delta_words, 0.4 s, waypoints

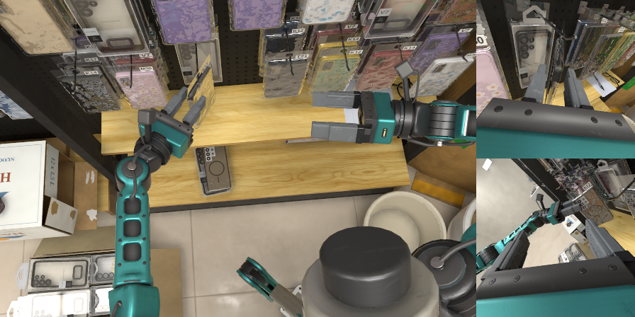R 139 707 298, -99 11 11, 15 57 81, 93. L -100 807 373, 46 25 85, 88 1 -47, 32. Camera 1554, -1 96 29, 100 1 0

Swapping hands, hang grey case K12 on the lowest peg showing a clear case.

R right 0 L left 35 down 1 away 18 tipnear 1 ccw 12
